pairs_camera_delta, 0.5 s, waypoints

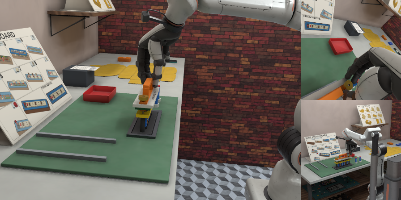R 1 -66 989, -4 95 30, -48 -28 83, 28, tips 21 42 176, 33 91 178, 8 91 177, -14 57 94, -30 56 84. Base. Camera 368, 4 -95 -30

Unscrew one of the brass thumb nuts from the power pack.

position x=+0 y=+0 z=+0 rotation rx=+0.3 ry=-4.6 rz=-1.5 grip=-12 thumb thumb_x=+1 thumb_y=+10 thumb_z=-2 index index_x=+0 index_y=-7 index_z=-1 middle middle_x=+0 middle_y=-6 middle_z=-1 ring ring_x=+0 ring_y=+0 ring_z=-1 little little_x=+0 little_y=+0 little_z=-1
